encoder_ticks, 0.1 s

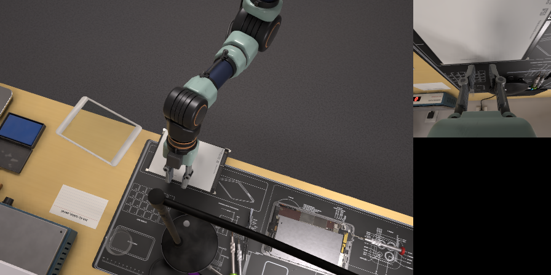R joints 14 2 106 6 -85 -11, 432 -83 31, 39 0 -92, 3 100 2, 30. Torso joints 330. Base. Camera 671 77 962, -36 -13 -92, -33 94 0
2206,2072,3249,2112,1080,1919,30,330,0,0,2048

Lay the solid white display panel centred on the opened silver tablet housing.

2219,2023,3320,2128,1104,1971,30,330,0,0,2048
